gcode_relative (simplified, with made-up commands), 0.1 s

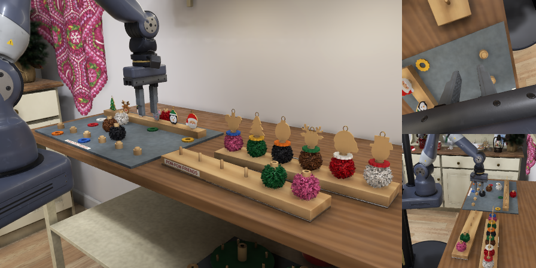R 420 -127 129, -1 0 -100, -94 34 1, 30. Base. Camera -386 -686 348, 86 42 -29, 43 -90 -3

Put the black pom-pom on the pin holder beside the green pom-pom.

G91 G1 X8.1 Y21.6 Z1.1
